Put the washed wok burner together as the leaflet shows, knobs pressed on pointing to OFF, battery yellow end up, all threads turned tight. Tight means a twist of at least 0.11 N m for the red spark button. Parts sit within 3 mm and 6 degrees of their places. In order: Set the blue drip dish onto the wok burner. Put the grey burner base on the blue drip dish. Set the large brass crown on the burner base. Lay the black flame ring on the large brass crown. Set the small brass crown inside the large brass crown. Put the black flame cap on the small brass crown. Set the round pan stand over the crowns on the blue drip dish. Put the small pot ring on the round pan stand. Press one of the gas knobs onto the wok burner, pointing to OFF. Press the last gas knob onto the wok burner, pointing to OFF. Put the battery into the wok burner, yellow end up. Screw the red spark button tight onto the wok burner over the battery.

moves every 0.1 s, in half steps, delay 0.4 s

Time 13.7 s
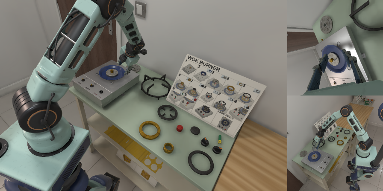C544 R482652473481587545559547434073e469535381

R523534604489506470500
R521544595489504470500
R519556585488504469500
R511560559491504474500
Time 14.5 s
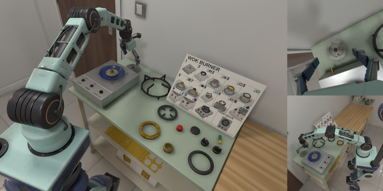C544 R492665514519594529566509426126e448570416

hold
hold
hold
R506516499
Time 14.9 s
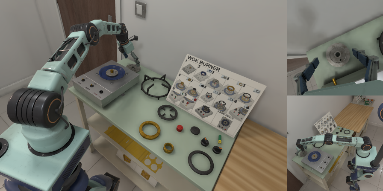C544 R493673518529592526566500424126e444583421

R511532498
R511548498
R508550500
R506544501
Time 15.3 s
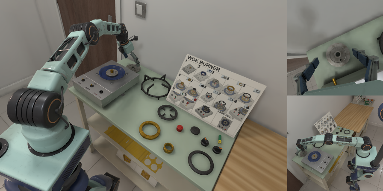C544 R492673518529592526566501425126e445583421

R502532500500500498460
R500516500500498498460
R498506500500498500460
R500504502500500502460
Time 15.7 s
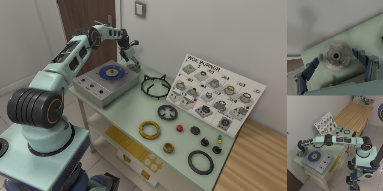C544 R494683518529592526566501425126e446591422

R499508504500500502460
R498508502500500500490
R498508502500500500490
R498508502500500502490
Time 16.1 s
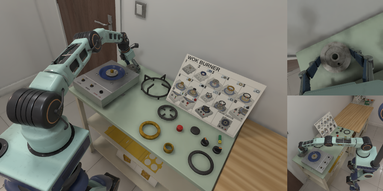C544 R495685518530592526566500425110e446592422

hold
hold
R498484500500496502500
R498458500500488500500
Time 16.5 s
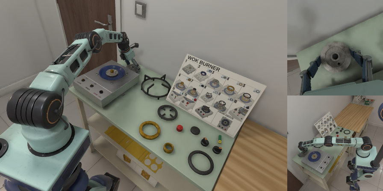C544 R495685518530592526566499425109e446592422

R499426496502472500500
R492412488500456500500
R486416479500448500500
R477426469498446500500
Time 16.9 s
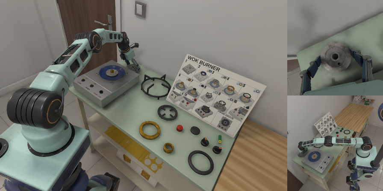C544 R494683518529592526568500427109e446588421

R469440460498444500500
R463448450498444500500
R454460440498446500500
R448470431498446500500
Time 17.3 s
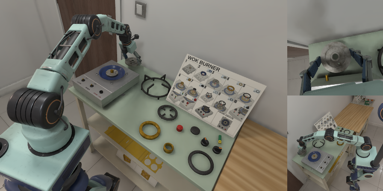C544 R492666515518592535588500453109e451564413

R443480424498446502500
R442482420498446502500
R440486419498444502500
R440488421498444502500
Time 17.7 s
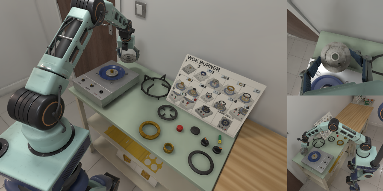C544 R483656503503592539600499494109e459547400

R445492426498446502500
R453498434498452502500
R471510458498468502500
R489518484500484502500
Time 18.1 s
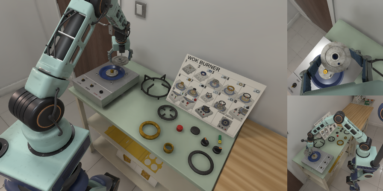C544 R471652488489592538595499530109e464539390

R497516495
hold
R500500500
hold
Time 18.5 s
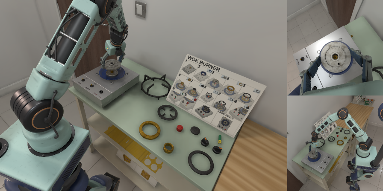C544 R461652475477592531579499562109e471537382

hold
R500500500
hold
hold
